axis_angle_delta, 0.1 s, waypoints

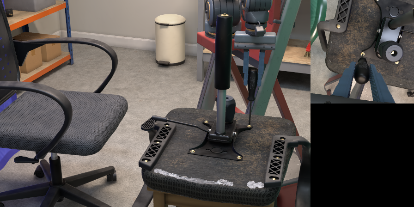R 251 480 801, 0 1 -100, 84 -55 0, 33. Camera 1140 1846 1443, -34 -85 -41, -93 38 -2

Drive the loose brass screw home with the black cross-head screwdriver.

position: 0.1 0.0 -0.2; rotation: 0.01 0.02 -1.00 38.0; gripper: 2.3
